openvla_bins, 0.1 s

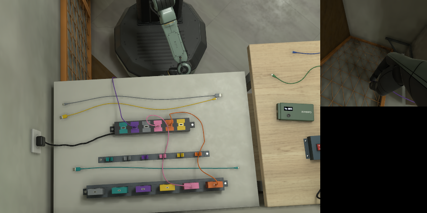R -109 -86 1782, -90 -10 41, -20 96 -20, 0, tips 16 48 147, 22 66 150, 8 54 76, -14 52 68. Base. Camera 2269, 0 -20 -98

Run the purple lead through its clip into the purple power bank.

128 128 129 128 128 128 0 128 128 128 128 128 128 128 128 128 128 128 128 128 128 128
